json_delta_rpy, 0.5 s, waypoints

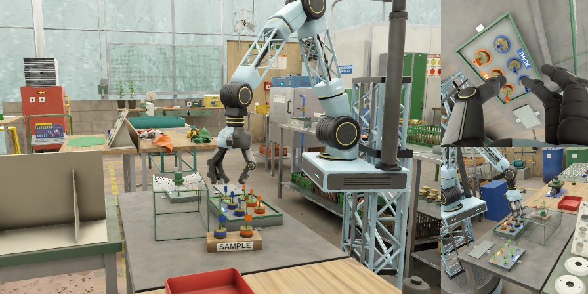R 491 260 137, 3 0 -100, 96 -28 3, 31, tips 0 -29 176, 30 61 178, 0 25 178, -30 61 178. Base. Camera 549 1517 451, -1 -99 -16, -100 1 -1

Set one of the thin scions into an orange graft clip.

{"arm": {"position": {"x": 28.3, "y": -80.8, "z": 3.9}, "rotation": {"roll": -2.8, "pitch": 1.2, "yaw": -33.3}, "thumb": {"thumb_x": 0.0, "thumb_y": 0.1, "thumb_z": -0.2}, "index": {"index_x": 0.0, "index_y": -0.1, "index_z": 0.0}, "middle": {"middle_x": 0.0, "middle_y": 0.6, "middle_z": -0.4}, "ring": {"ring_x": 0.0, "ring_y": -0.1, "ring_z": 0.0}}, "base": {"forward": 0.1, "left": 0.0, "turn_left": 0.0}}
